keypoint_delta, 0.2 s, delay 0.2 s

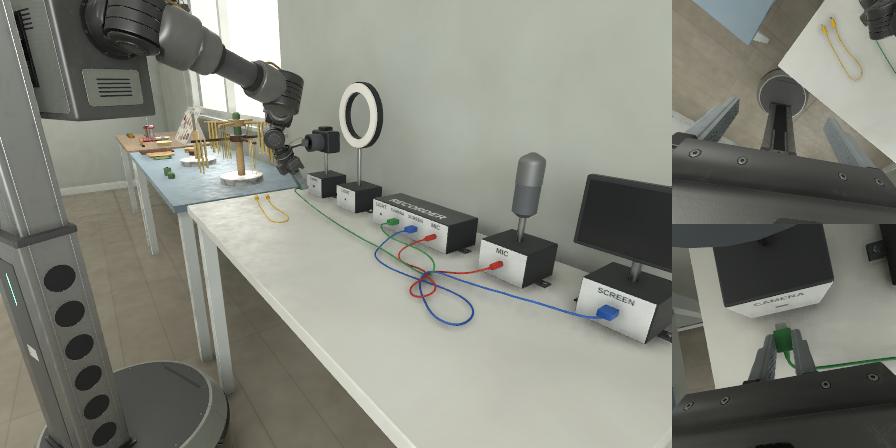R -128 346 1371, 40 88 26, 54 0 -84, 21. L -495 -91 1268, 0 100 0, 85 0 -53, 110. Base. Camera 392, 0 34 94, 100 1 0

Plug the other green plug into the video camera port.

R509501499509501483487501518 L500500500 B500500500
